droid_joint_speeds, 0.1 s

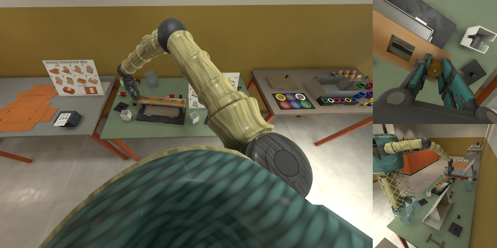R joints 101 11 35 62 -49 -52 59, 936 -114 911, 1 1 -100, 46 89 1, 25. Torso joints 800. Base. Head -34 57. Camera 108 -39 1634, 45 -30 -84, -56 -83 0

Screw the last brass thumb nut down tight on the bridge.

[0.00, 0.00, 0.00, 0.00, 0.00, 0.00, 0.00, 0.82, 0.000, 0.000, 0.000, 0.00, 0.00, 0.00]
